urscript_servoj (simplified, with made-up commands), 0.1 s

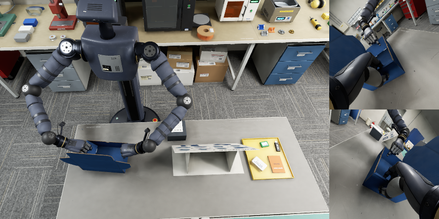R joints 52 46 -73 83 118 -52 -78, 499 -138 58, 1 26 -97, 1 97 26, 13, tips 15 27 123, 15 67 124, 6 44 68, -10 40 62, -21 40 56. L joints 51 41 -73 82 115 -51 -76, 504 99 53, 1 -26 -96, 1 96 -26, 0, tips 16 -36 122, 16 -54 125, 7 -45 63, -10 -42 56, -22 -42 51. Torso joints 749. Base. Camera 934 360 1186, -56 -4 -83, -7 100 0
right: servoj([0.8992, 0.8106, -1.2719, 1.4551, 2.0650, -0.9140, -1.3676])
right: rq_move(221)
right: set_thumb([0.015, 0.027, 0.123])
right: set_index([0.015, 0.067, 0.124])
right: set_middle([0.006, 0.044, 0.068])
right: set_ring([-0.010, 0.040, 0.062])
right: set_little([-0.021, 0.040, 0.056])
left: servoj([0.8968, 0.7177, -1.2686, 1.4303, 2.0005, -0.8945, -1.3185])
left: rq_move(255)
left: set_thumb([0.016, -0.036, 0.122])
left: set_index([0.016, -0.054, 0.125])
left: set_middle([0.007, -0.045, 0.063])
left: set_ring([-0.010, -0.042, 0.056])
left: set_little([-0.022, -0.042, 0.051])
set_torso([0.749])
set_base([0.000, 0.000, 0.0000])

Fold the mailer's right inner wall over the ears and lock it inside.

right: servoj([0.8977, 0.8081, -1.2675, 1.4365, 2.0721, -0.9280, -1.3787])
right: rq_move(255)
right: set_thumb([0.016, 0.038, 0.121])
right: set_index([0.017, 0.056, 0.122])
right: set_ring([-0.010, 0.041, 0.060])
right: set_little([-0.021, 0.040, 0.055])
left: servoj([0.8844, 0.6973, -1.2723, 1.3975, 2.0019, -0.8946, -1.3398])
left: set_thumb([0.018, -0.059, 0.112])
left: set_index([0.022, -0.026, 0.109])
left: set_middle([0.007, -0.044, 0.064])
left: set_ring([-0.010, -0.043, 0.056])
left: set_little([-0.022, -0.042, 0.050])
set_base([0.000, 0.000, -0.0006])
